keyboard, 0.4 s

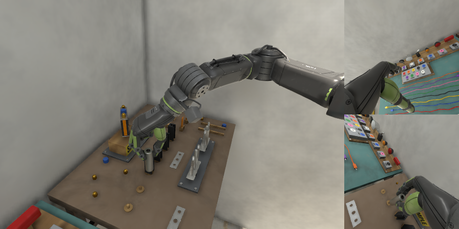R -50 363 395, -1 100 0, -99 -1 -14, 12, tips 15 33 124, 25 59 126, 7 61 125, -10 41 57, -21 41 52. L -135 165 -166, 0 100 0, 99 0 -14, 96, tips 15 12 123, 21 -106 124, 4 -106 125, -13 -107 122, -28 -104 102. Base. Camera 547, 2 52 85, 100 -3 0

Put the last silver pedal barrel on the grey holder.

R> d70 r24 w43 x12 middle -1 -1 0 ring 0 2 -1 little -1 2 -2
